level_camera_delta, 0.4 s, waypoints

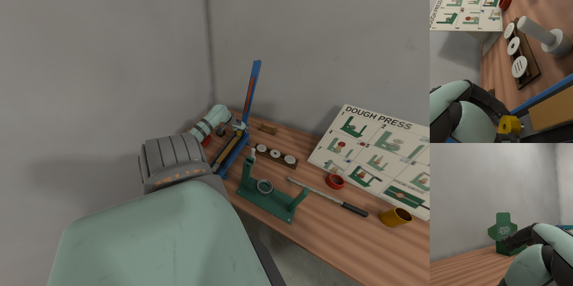R 501 451 -256, 38 47 80, 89 -43 -17, 81, tips 13 -10 103, 18 89 104, 3 90 105. L 97 554 571, 4 94 33, -99 1 10, 19, tips 13 -23 104, 17 -55 105, 3 -54 105. Base. Head 68 46. Camera 644, -5 74 67, 100 7 0

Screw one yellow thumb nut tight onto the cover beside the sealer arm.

R500500500500500500500 L500505499499513500485t502482494i499513496m501507497 B500500500 E500500
